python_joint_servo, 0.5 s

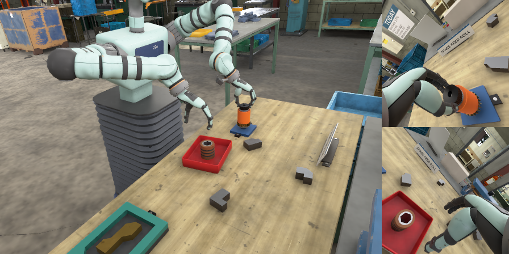R joints 93 83 -83 119 -133 67 -137, 524 -248 171, -1 0 -100, 99 10 -1, 74, tips 13 -4 105, 18 83 106, 3 82 106. L joints 126 30 -122 97 98 -70 140, 553 54 119, 0 0 -100, -91 -42 0, 31, tips 12 -16 105, 18 -61 105, 4 -59 105. Torso joints 212. Base. Camera 975 -897 594, -52 70 -48, 82 56 -6
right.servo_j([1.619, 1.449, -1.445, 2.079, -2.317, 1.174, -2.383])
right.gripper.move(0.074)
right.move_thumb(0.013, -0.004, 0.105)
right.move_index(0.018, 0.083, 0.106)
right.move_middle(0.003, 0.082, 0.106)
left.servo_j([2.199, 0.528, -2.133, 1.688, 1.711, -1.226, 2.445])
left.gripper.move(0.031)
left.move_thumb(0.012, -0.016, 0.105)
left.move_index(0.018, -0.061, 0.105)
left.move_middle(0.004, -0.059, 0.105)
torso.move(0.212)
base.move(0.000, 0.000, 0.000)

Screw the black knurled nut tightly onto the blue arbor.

right.servo_j([1.625, 1.457, -1.442, 2.084, -2.312, 1.177, -2.387])
right.move_index(0.018, 0.083, 0.105)
right.move_middle(0.003, 0.083, 0.106)
left.servo_j([2.079, 0.816, -2.066, 1.774, 1.361, -0.574, 1.296])
left.gripper.move(0.016)
left.move_thumb(0.013, -0.028, 0.103)
left.move_index(0.017, -0.051, 0.103)
left.move_middle(0.004, -0.057, 0.105)
torso.move(0.210)
